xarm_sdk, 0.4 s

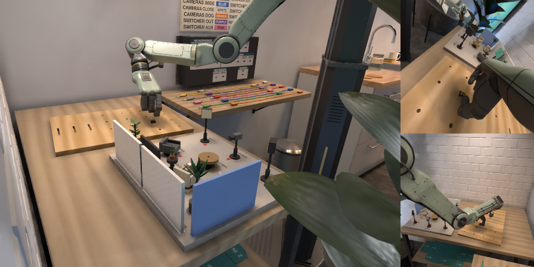R 522 252 48, -2 3 -100, -72 70 3, 22, tips 22 28 129, 23 85 131, 8 53 90, -14 48 79. Base. Camera 60 1111 397, 27 -88 -40, -95 -32 5
arm.set_servo_cartesian([522.0, 252.4, 47.9, 178.2, 0.6, -134.1])
arm.set_gripper_position(165)
arm.move_thumb(22.0, 27.5, 128.8)
arm.move_index(22.5, 85.3, 130.6)
arm.move_middle(7.8, 52.6, 90.1)
arm.move_ring(-13.5, 48.2, 79.4)
base.move(0.0, 0.0, 0.0)

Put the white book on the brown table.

arm.set_servo_cartesian([522.0, 252.3, 41.8, 178.3, 0.1, -134.0])
arm.set_gripper_position(164)
arm.move_thumb(21.9, 27.5, 128.8)
arm.move_index(21.7, 84.9, 130.6)
arm.move_middle(7.8, 52.5, 90.5)
arm.move_ring(-13.5, 48.2, 79.5)
base.move(-0.1, 0.0, 0.0)
